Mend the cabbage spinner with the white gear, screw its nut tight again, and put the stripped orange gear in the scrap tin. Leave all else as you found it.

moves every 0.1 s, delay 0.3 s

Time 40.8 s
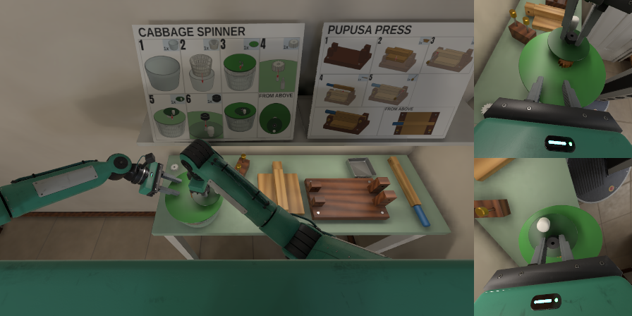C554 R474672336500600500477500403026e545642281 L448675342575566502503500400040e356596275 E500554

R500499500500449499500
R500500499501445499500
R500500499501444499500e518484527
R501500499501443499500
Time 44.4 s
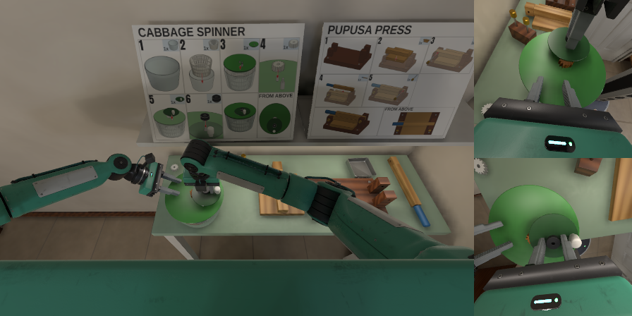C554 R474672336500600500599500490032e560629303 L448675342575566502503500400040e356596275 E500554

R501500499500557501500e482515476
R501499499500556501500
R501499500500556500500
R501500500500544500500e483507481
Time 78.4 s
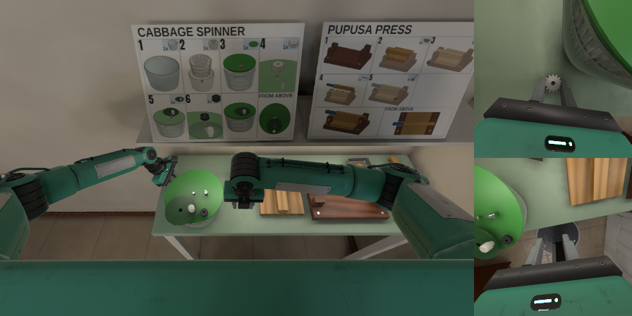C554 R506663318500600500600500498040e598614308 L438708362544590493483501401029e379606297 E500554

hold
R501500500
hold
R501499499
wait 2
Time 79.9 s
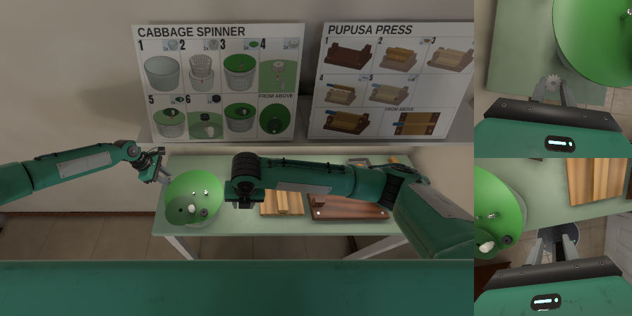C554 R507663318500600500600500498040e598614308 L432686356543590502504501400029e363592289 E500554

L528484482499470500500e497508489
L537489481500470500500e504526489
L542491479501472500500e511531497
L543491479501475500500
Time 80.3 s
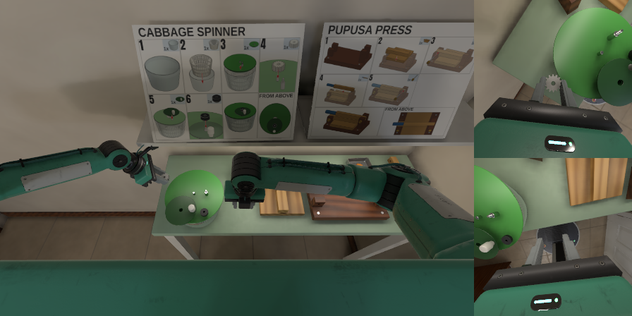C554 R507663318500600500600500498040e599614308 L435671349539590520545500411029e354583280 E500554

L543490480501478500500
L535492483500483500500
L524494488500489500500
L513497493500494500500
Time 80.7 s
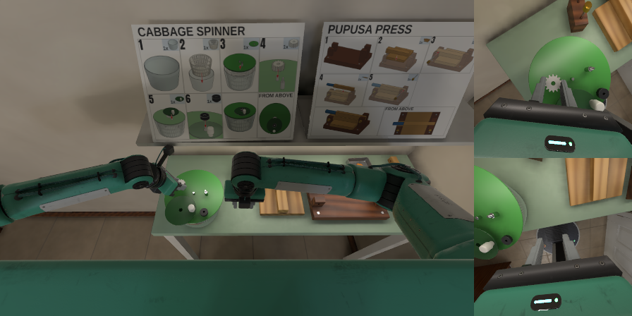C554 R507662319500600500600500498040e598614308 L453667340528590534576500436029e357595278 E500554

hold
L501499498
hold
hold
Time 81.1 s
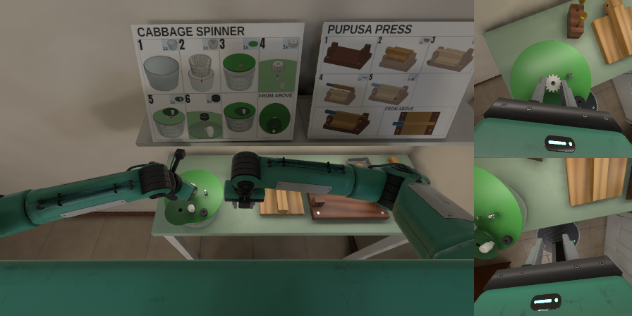C554 R507662318500600500600500498040e598614308 L462665336523590537585500448029e364603281 E500554

hold
hold
L502499499
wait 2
L501507498
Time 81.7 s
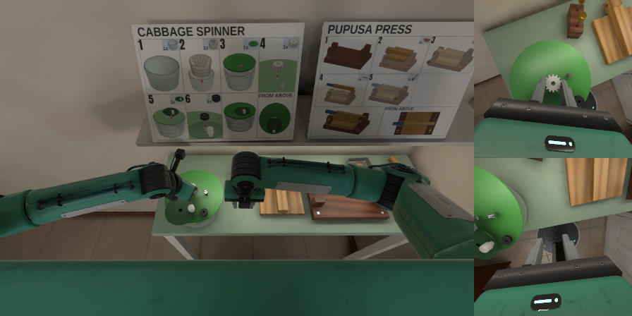C554 R507662318500600500600500498040e598614308 L462665336523590537585500448029e364603281 E500554

L500514498
L500514498
L500511498
L501508499
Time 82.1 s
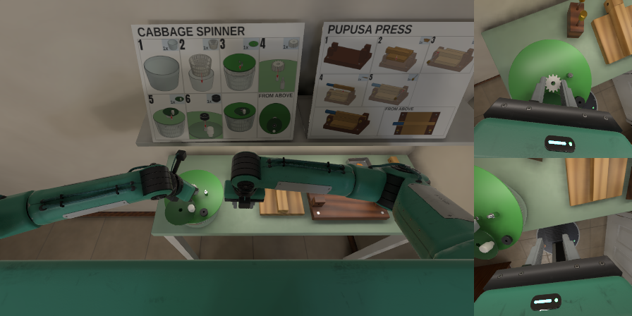C554 R507662318500600500600500498040e598614308 L462668336523590537585500448029e364604281 E500554

L501506499
hold
hold
hold
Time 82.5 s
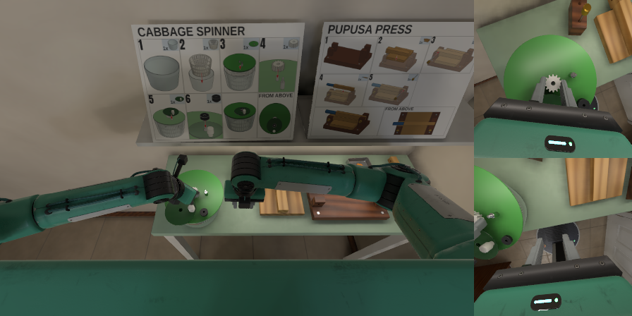C554 R507662318500600500600500498040e598614308 L462672336523590538585500448029e365606279 E500554

hold
hold
L500499498
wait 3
L501503499
L501506499
L500505498
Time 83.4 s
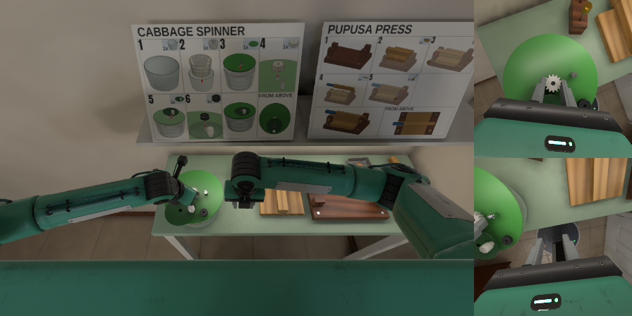C554 R507662318500600500600500498040e598614308 L462673336523590538585500448029e365607279 E500554

L500502498500500500511
hold
L501500499
hold
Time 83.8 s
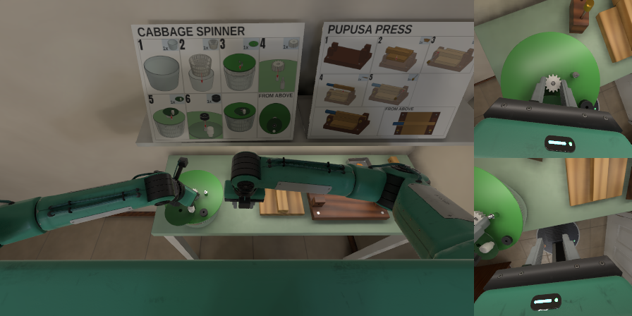C554 R507662318500600500600500498040e598614308 L462675335523590538585500448029e365607279 E500554

L501498499
L501488499500502500500
L501478500501506500500
L498477502502511499500
R499499499 L494483503504517497500e484475498
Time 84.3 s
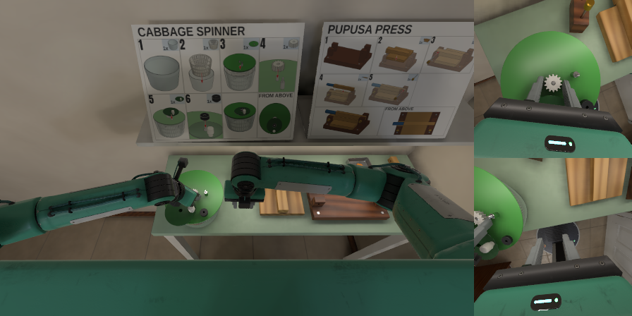C554 R507662319500600500600500498040e598614308 L462675335523590537585500448040e365607279 E500554

R491499499 L490490505506524493500
R483500498 L487497506507529491500e479465494
R479500498 L485500506506529490500e484466500
R479499499e479501508 L487498506504524491500
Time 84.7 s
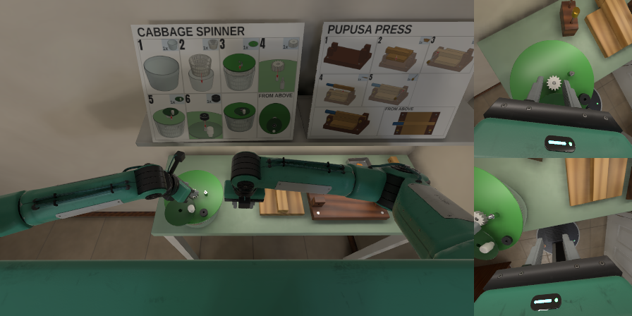C554 R506663319500600500600500498040e598614308 L460667336531588536575500434040e360600279 E500554

R480499499e479500508 L490498505503520492500
R480499499 L491499504503519492500
R478499498 L491499503503519492500
R468499498 L490502502502521492500e504514497
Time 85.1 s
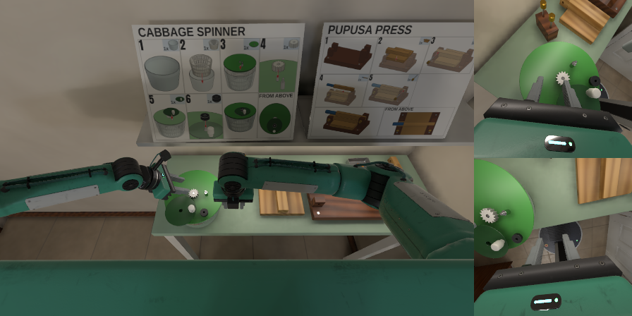C554 R498663318500600500600500498040e590615311 L455666339555579525543499410040e354586277 E500554

R457499498 L490507501501523491500
R453499499 L494513500501516492500
R455499499 L498518500
R467499498 L501517498
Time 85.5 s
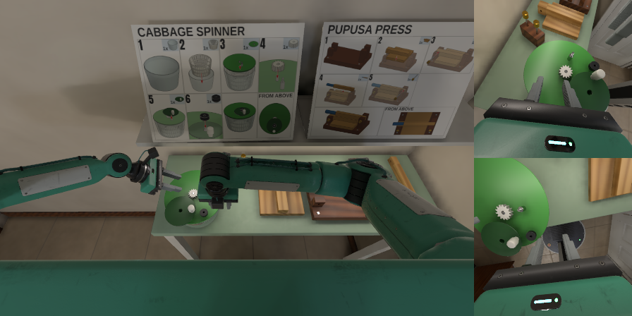C554 R486663318500600500600500498040e577616313 L449667341569572510514500401040e353586277 E500554

R479498498e478496502 L502512498
R491499498 L503506498
R498499499 L502504498500501501500
hold
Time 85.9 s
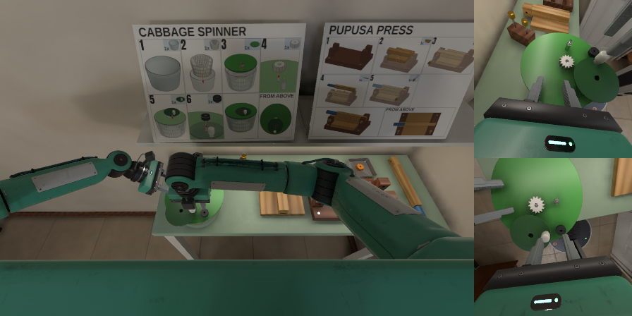C554 R468663318501600500600499498040e560617313 L448674342575566500500500400040e357593276 E500554

hold
hold
hold
R500508499
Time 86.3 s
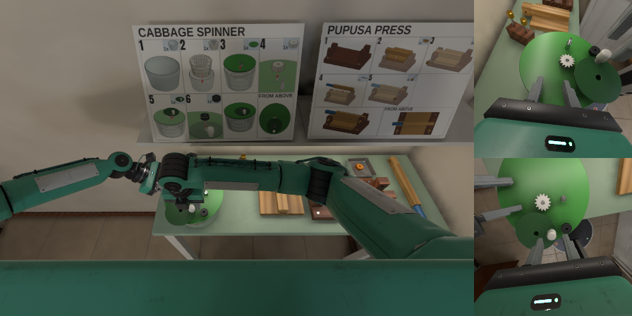C554 R464663318500600500600500498040e556616315 L448675342575566500499500400040e357594278 E500554

R500517500501501500500
R500517500 L501504498
R500513500
R500508500
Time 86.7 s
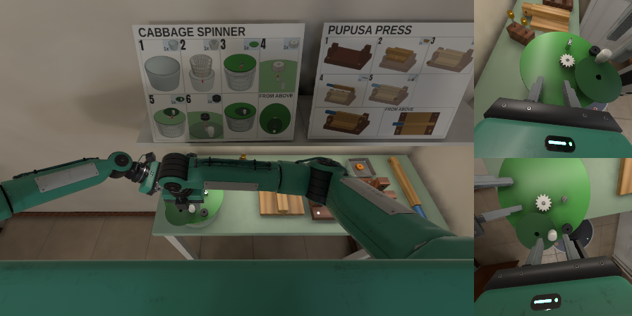C554 R464664318500600500600500498040e556617314 L448675342575566500499500400040e357594277 E500554

R501504499
hold
hold
R501499500500500500460
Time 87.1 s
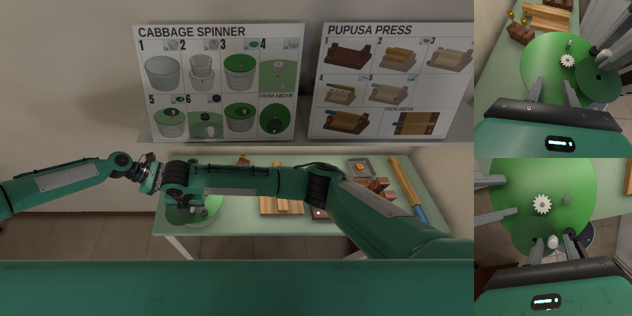C554 R464671319500600501600500498040e556619312 L448675342575566500499500400040e357594277 E500554

hold
hold
hold
R501497499
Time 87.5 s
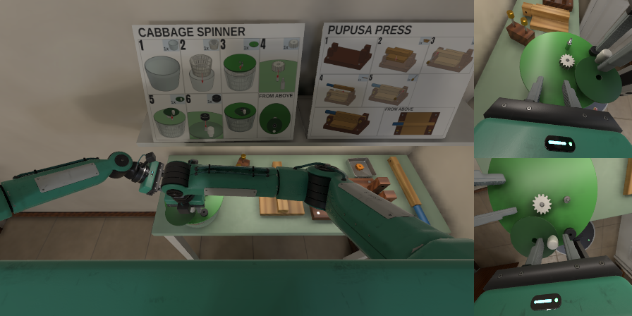C554 R464671318500600501600500498036e556619312 L448675342575566500499500400040e357594277 E500554

R501487499
R501477500
R504474502
R510478506
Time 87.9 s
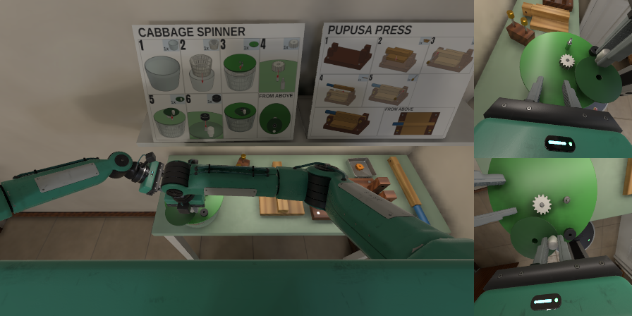C554 R464671318501600501600499498019e556619312 L448675342575566500499500400040e357594277 E500554

R520487515e518491508
R529496523e527491508
R533500526
R533500526
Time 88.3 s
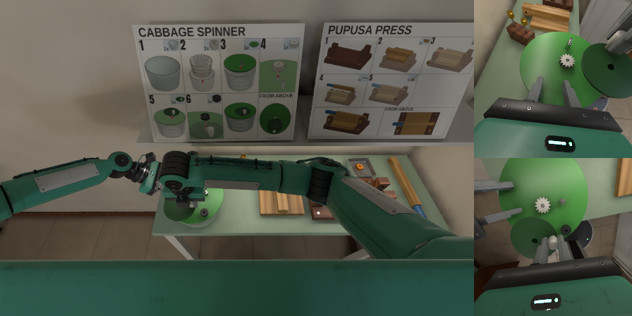C554 R466661320500600501600500498019e558616315 L448675342575566500499500400040e357594277 E500554

R527499521
R519499514
R509500507
hold
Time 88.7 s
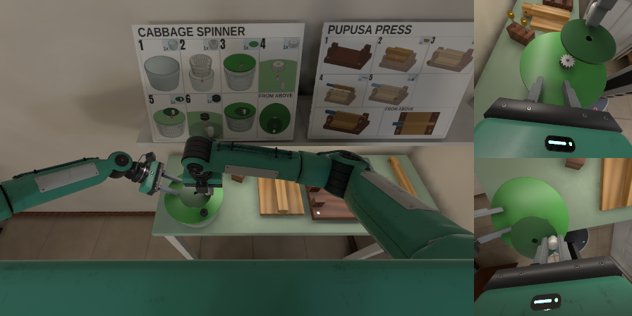C554 R479660331500600501600500498019e570613317 L448675342575566500499500400040e357594277 E500554

hold
R501499499
hold
hold
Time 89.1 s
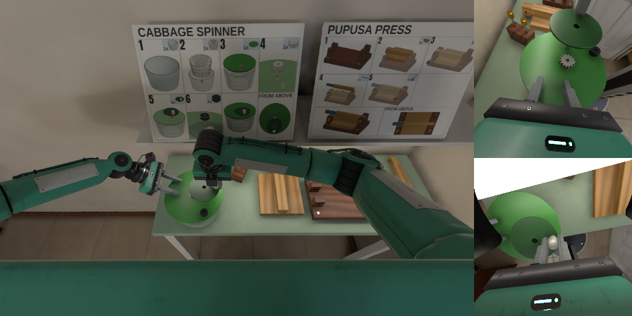C554 R484660335500600501600500498019e574612317 L448675342575566500499500400040e357594277 E500554

hold
R502499500
hold
R501499499
hold
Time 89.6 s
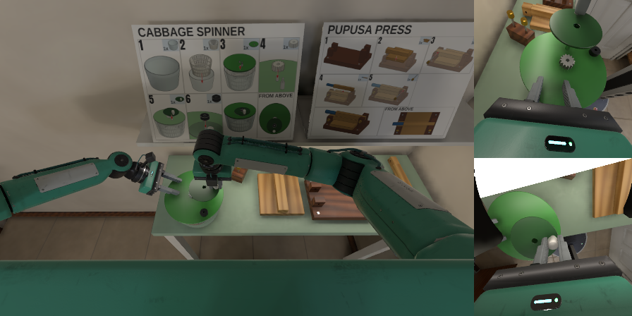C554 R484660335500600501600500498019e574612317 L448675342575566500499500400040e357594277 E500554

hold
R500507499
R500514499
R501513499
R501507499
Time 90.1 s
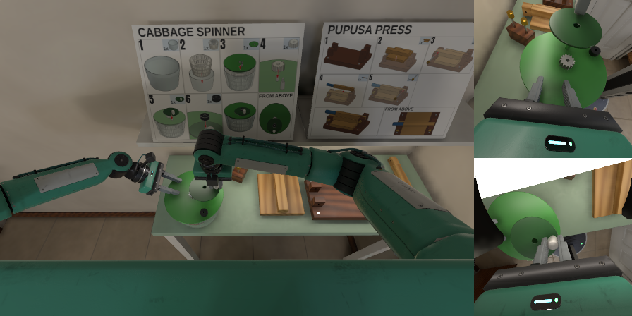C554 R484661335500600501600500498019e575612317 L448675342575566500499500400040e357594277 E500554

R501503499
hold
hold
hold
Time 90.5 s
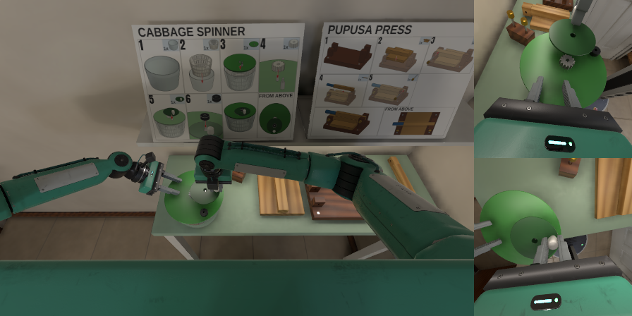C554 R484666335500600501600500498019e574614316 L448675342575566500499500400040e357594277 E500554

R501504500
R501508500
R501509499
R501507499
R501504499
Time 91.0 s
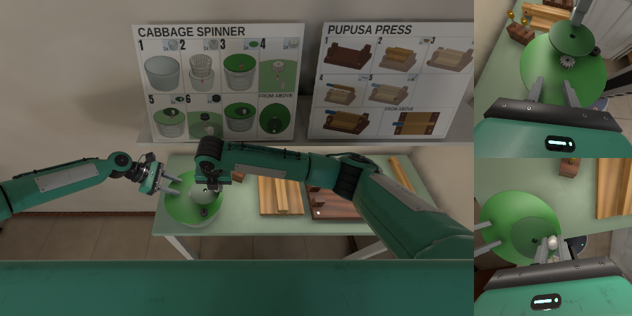C554 R484667335500600501600500498019e574614316 L448675342575566500499500400040e357594277 E500554

R500502499500500500518
hold
hold
hold
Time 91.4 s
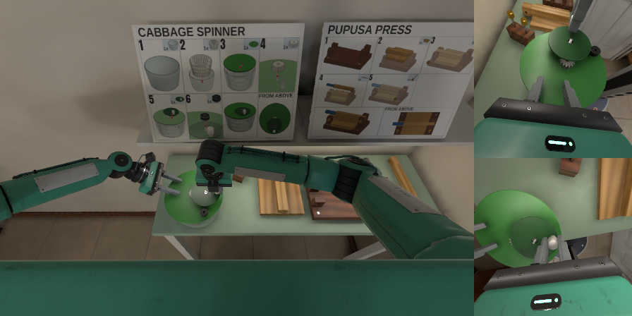C554 R484670335500600501600500498019e574615315 L448675342575566500499500400040e357594277 E500554

R501498500
R501490500e501494505
R501481498e501491507
R497480491500497500500
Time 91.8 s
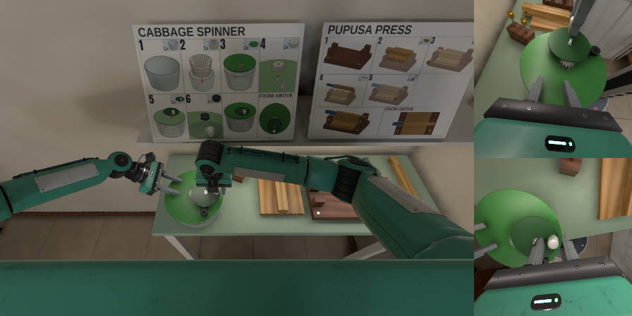C554 R484671335501600501600499498037e574616315 L448675342575566500499500400040e357594277 E500554

R493485484500495500500
R487493475500492500500
R484499469500489500500
R485505470500490500500
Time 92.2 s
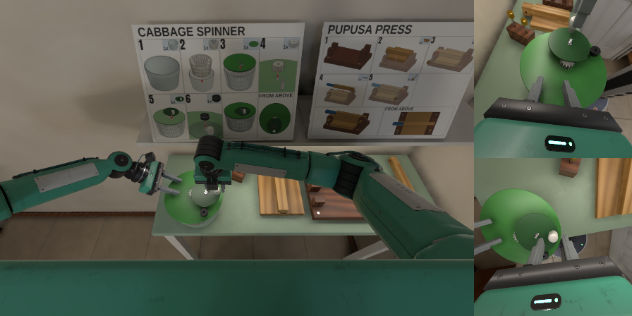C554 R483664333500600501600500499037e574613317 L448675342575566500499500400040e357594277 E500554

R487508475500492500500
R492511484499494500500
R497512493
R501508498
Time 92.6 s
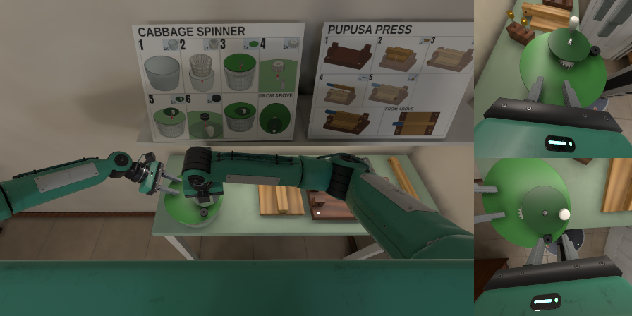C554 R477664322500600501599500513037e569615316 L448675342575566500499500400040e357594277 E500554

R501503499
R501500499
hold
R501501500
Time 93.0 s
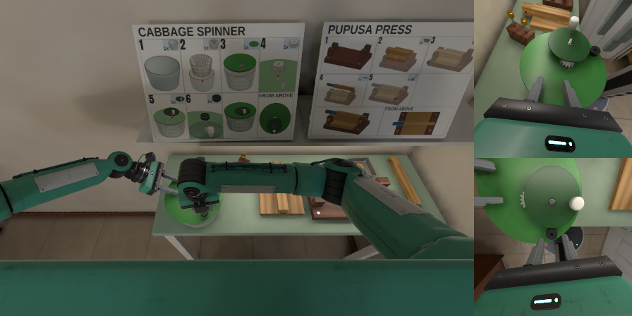C554 R474668318500600500598500518037e566617314 L448675342575566500499500400040e357594277 E500554

R500510500
R499519499
R499520499e498504497
R500517499
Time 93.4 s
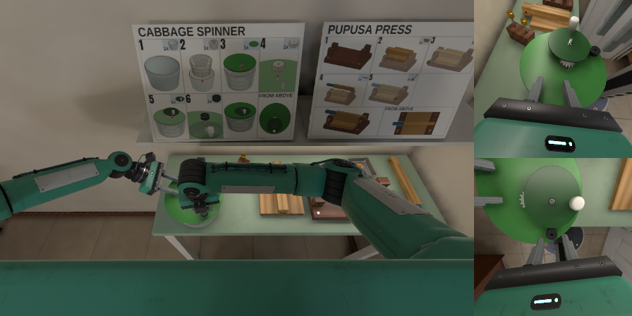C554 R474669318500600500598500518037e566617314 L448675342575566500499500400040e357594277 E500554

R500510500
R500504500501500500463
hold
hold
